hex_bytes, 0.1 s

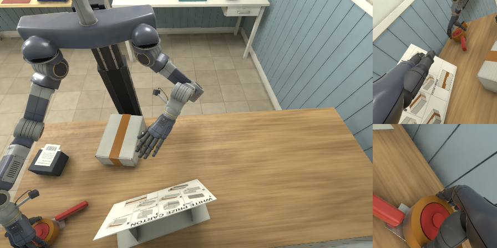R -575 896 25, 0 100 0, 54 0 -84, 96, tips 15 -13 122, 21 107 124, 4 103 126, -13 100 122, -28 97 106. L -108 693 355, -13 98 -18, 58 22 78, 27, tips 55 -104 74, 27 -143 97, 5 -150 106, -18 -145 98, -40 -124 84. Base. Camera 1745, 3 84 54, 100 -3 0

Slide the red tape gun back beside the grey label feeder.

7FA7FB8018038107FF0EE80D7267F381988D7E67F487380D7F383F800800800800800800800800800800B6D800800800800800800800800800800800800800800800800800800
